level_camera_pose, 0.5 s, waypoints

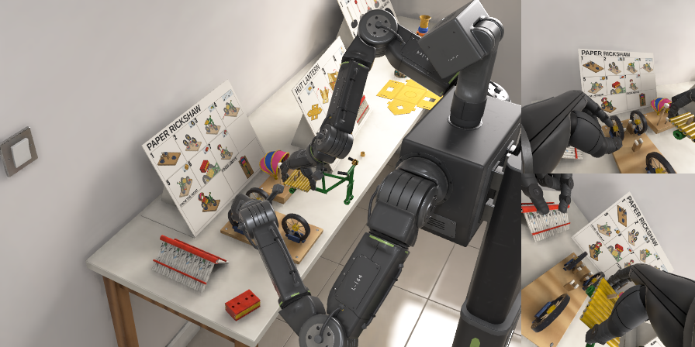R 99 1006 1291, 10 98 18, -86 0 51, 67, tips 12 0 105, 20 80 106, 5 80 105, -8 36 47, -18 35 43. L -11 997 1180, 40 68 62, 83 3 -56, 10, tips 13 -24 105, 13 -55 106, 5 -36 62, -8 -34 55, -18 -33 50. Base. Camera 1984, 0 60 80, 100 0 0
R525752573510598518414500551067t500500500i500500500m500500500r500500500l500500500 L497749545540568562583503444010t500500500i500500500m500500500r500500500l500500500 B500500500

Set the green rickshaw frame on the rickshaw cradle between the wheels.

R525751573510598517414500551052t501511501i501495500m501495500l501499500 B500545488
